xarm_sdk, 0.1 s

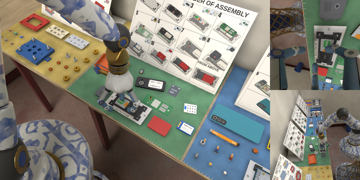R 389 15 40, -20 -15 -97, 90 -41 -12, 58, tips 0 -36 138, 33 19 139, -31 18 138. Base. Camera 141 -272 647, 44 39 -81, 65 -76 -1
arm.set_servo_cartesian([389.2, 14.9, 40.3, -172.7, 12.6, 67.3])
arm.set_gripper_position(345)
arm.move_thumb(0.0, -36.1, 138.1)
arm.move_index(33.2, 18.7, 139.3)
arm.move_middle(-31.4, 18.4, 137.9)
base.move(0.0, 0.0, 0.0)

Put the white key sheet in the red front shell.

arm.set_servo_cartesian([389.3, 15.0, 49.1, -172.6, 12.7, 67.3])
arm.set_gripper_position(341)
arm.move_index(31.8, 18.5, 138.1)
arm.move_middle(-31.8, 18.4, 137.9)
base.move(0.2, -0.1, 0.0)
